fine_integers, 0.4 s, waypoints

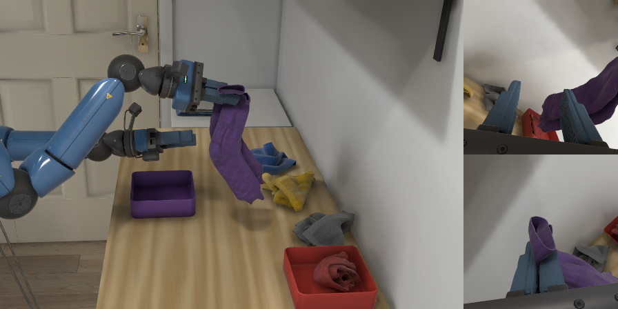R 641 3 1182, 97 4 -23, -12 -75 -65, 7. L 556 137 1026, 98 -12 13, -17 -83 52, 50. Base. Camera 501 -1135 1590, 11 90 -43, 99 -11 3
64051,313,118187,-20205,7329,-15784,683,55551,13698,102641,17492,3833,19330,5041,0,0,0

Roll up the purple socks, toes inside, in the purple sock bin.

64009,445,120544,-22363,4875,-16650,34,55217,12257,100139,18192,1843,20671,5041,4,10,2
